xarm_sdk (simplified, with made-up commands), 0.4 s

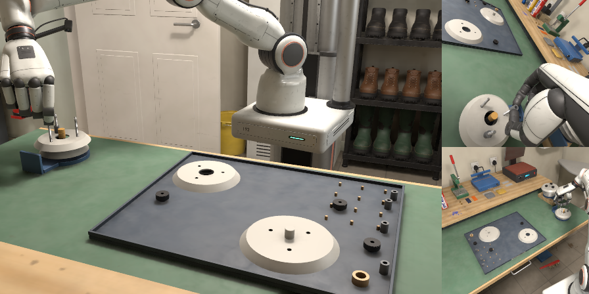R 678 -321 924, -2 1 -100, 58 81 0, 0, tips 25 49 155, 26 78 157, 10 62 95, -14 59 85, -30 57 77. Base. Camera 1359 528 1263, -81 -46 -36, -50 87 0
arm.set_servo_cartesian([678.4, -320.7, 923.5, -179.9, -1.0, 144.5])
arm.set_gripper_position(0)
arm.move_thumb(24.6, 48.8, 154.9)
arm.move_index(26.0, 78.3, 157.0)
arm.move_middle(9.5, 61.8, 95.3)
arm.move_ring(-14.0, 58.8, 85.2)
arm.move_little(-30.3, 56.9, 77.4)
base.move(0.0, 0.0, 0.0)

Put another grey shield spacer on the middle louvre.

arm.set_servo_cartesian([678.5, -320.2, 888.5, -179.9, -1.0, 144.5])
arm.move_thumb(25.3, 51.4, 154.1)
arm.move_index(26.1, 75.1, 155.3)
arm.move_middle(9.5, 62.1, 95.3)
arm.move_ring(-14.2, 59.0, 84.6)
arm.move_little(-29.6, 57.3, 77.0)
